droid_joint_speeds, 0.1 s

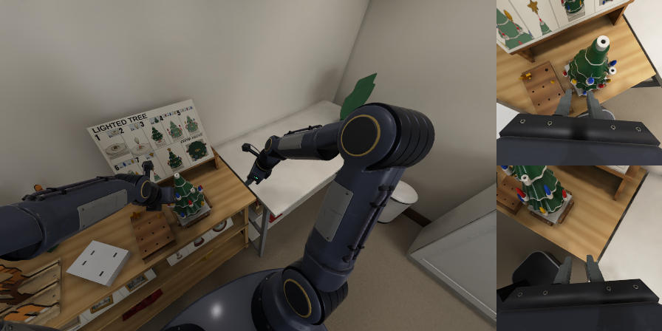R joints -5 17 -17 111 14 36 -71, 467 -224 184, 31 33 -89, 73 -68 0, 28. L joints -42 24 -27 112 -16 27 9, 485 92 205, 41 -13 -90, -32 -95 -1, 29. Torso joints 525. Base. Camera 46 -34 741, 64 -29 -71, -41 -91 0

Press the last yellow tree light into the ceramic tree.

[0.00, 0.00, 0.00, 0.00, 0.00, 0.00, 0.00, 0.74, 1.18, 0.16, 0.65, 0.05, 0.29, -0.45, -1.20, 0.74, 0.000, 0.000, 0.000, 0.00]
